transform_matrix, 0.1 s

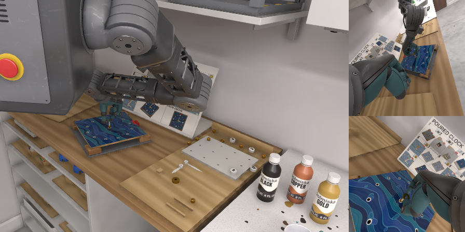R 468 -101 960, 0 -1 -100, 91 -40 0, 9, tips 16 28 107, 18 59 109, 6 45 63, -10 43 56. L 553 114 1079, 0 0 -100, 15 99 0, 0, tips 21 -44 80, 17 -48 124, 7 -44 74, -10 -40 66. Base. Camera -573 -341 1522, 89 -1 -45, 2 -100 6
right matrix: 0.404 0.915 0.001 0.468 0.915 -0.404 -0.006 -0.101 -0.005 0.003 -1.000 0.960; gripper: 0.009; thumb: 0.016 0.028 0.107; index: 0.018 0.059 0.109; middle: 0.006 0.045 0.063; ring: -0.010 0.043 0.056
left matrix: -0.989 0.146 0.000 0.553 0.146 0.989 -0.003 0.114 0.000 -0.003 -1.000 1.079; gripper: 0.000; thumb: 0.021 -0.044 0.080; index: 0.017 -0.048 0.124; middle: 0.007 -0.044 0.074; ring: -0.010 -0.040 0.066
base: 0.000 0.000 0.000

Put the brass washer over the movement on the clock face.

right matrix: 0.404 0.915 0.001 0.468 0.915 -0.404 -0.005 -0.101 -0.004 0.003 -1.000 0.953; gripper: 0.000; thumb: 0.016 0.030 0.105; index: 0.019 0.053 0.106; middle: 0.006 0.044 0.063; ring: -0.010 0.042 0.056
left index: 0.017 -0.048 0.125; ring: -0.010 -0.040 0.067
